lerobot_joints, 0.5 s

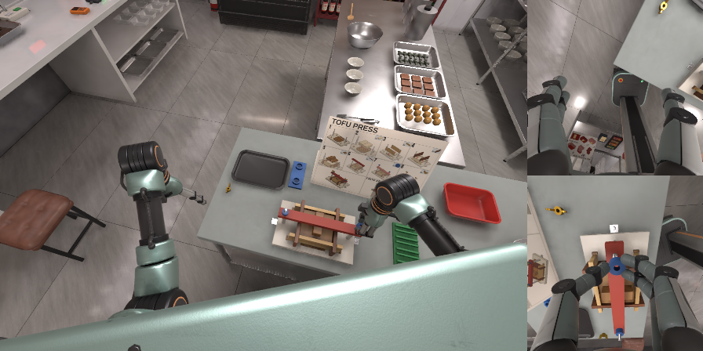R joints -20 35 112 33 -89 -143, 321 -372 966, 0 0 -100, -91 41 0, 14, tips 0 -15 145, 12 16 146, -12 16 146. L joints 9 -10 106 -11 -115 87, 448 194 1056, 0 0 -100, 0 -100 0, 126, tips 0 75 145, 12 -74 147, -12 -74 147. Torso joints 942. Base. Camera 121 -13 1689, 52 -9 -85, -17 -99 0
{"right_j1.pos": -19.9, "right_j2.pos": 35.2, "right_j3.pos": 112.0, "right_j4.pos": 32.8, "right_j5.pos": -88.5, "right_j6.pos": -143.1, "right_grip.pos": 11, "right_thumb_x.pos": 0.0, "right_thumb_y.pos": -15.4, "right_thumb_z.pos": 144.7, "right_index_x.pos": 11.5, "right_index_y.pos": 15.6, "right_index_z.pos": 146.2, "right_middle_x.pos": -11.5, "right_middle_y.pos": 15.7, "right_middle_z.pos": 146.1, "left_j1.pos": 8.9, "left_j2.pos": -9.6, "left_j3.pos": 106.5, "left_j4.pos": -10.5, "left_j5.pos": -115.1, "left_j6.pos": 87.0, "left_grip.pos": 100, "left_thumb_x.pos": 0.0, "left_thumb_y.pos": 75.1, "left_thumb_z.pos": 145.4, "left_index_x.pos": 11.5, "left_index_y.pos": -74.1, "left_index_z.pos": 146.5, "left_middle_x.pos": -11.5, "left_middle_y.pos": -74.1, "left_middle_z.pos": 146.5, "t1.pos": 941.8, "forward.pos": 0.0, "left.pos": 0.0, "turn_left.pos": 0.0}

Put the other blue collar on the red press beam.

{"right_j1.pos": -18.5, "right_j2.pos": 33.4, "right_j3.pos": 110.2, "right_j4.pos": 31.3, "right_j5.pos": -89.7, "right_j6.pos": -144.5, "right_grip.pos": 0, "right_thumb_x.pos": 0.0, "right_thumb_y.pos": -1.7, "right_thumb_z.pos": 139.0, "right_index_x.pos": 11.5, "right_index_y.pos": 4.9, "right_index_z.pos": 142.6, "right_middle_x.pos": -11.5, "right_middle_y.pos": 5.5, "right_middle_z.pos": 142.6, "left_j1.pos": 8.9, "left_j2.pos": -9.6, "left_j3.pos": 106.5, "left_j4.pos": -10.5, "left_j5.pos": -115.1, "left_j6.pos": 87.0, "left_grip.pos": 100, "left_thumb_x.pos": 0.0, "left_thumb_y.pos": 75.2, "left_thumb_z.pos": 145.4, "left_index_x.pos": 11.5, "left_index_y.pos": -74.1, "left_index_z.pos": 146.5, "left_middle_x.pos": -11.5, "left_middle_y.pos": -74.1, "left_middle_z.pos": 146.5, "t1.pos": 941.8, "forward.pos": 0.0, "left.pos": 0.2, "turn_left.pos": 0.0}
